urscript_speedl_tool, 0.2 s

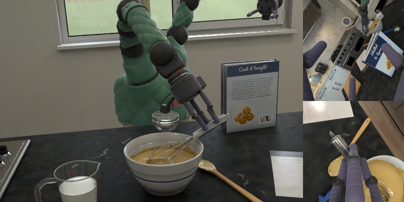R 143 382 990, 50 76 -41, 0 -48 -88, 30. L 448 122 1597, -50 7 -86, -77 42 48, 102. Camera 550, -2 30 95, 100 6 0

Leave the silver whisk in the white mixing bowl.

speedl(in_tool([-0.036, -0.011, 0.022, 0.01, -0.07, -0.05]), a=5) # right
rq_move(254) # right
speedl(in_tool([0.000, 0.000, 0.000, 0.00, 0.00, 0.00]), a=5) # left
rq_move(0) # left
